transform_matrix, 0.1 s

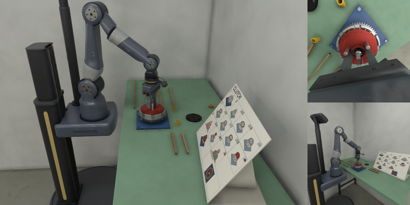R 372 -71 92, -1 0 -100, -50 -87 1, 41. Base. Camera 323 -1191 653, 5 90 -44, 100 -5 0
matrix: 0.868 -0.497 -0.012 0.372 -0.497 -0.868 0.001 -0.071 -0.010 0.005 -1.000 0.092; gripper: 0.041
base: 0.000 0.000 0.000

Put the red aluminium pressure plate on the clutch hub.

matrix: 0.867 -0.497 -0.012 0.371 -0.497 -0.868 -0.001 -0.071 -0.010 0.007 -1.000 0.091; gripper: 0.056
